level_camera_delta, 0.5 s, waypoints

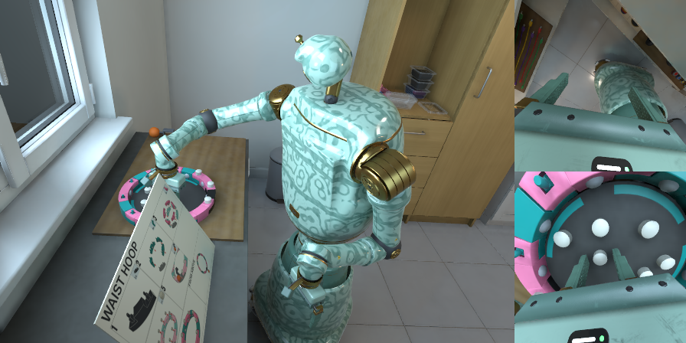R -244 720 872, 0 100 0, -94 0 33, 44. L 204 843 581, 0 100 0, -45 0 89, 110. Base. Camera 1533, 5 54 84, 100 -8 0

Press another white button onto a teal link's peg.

R500501500500500500469 B500500500
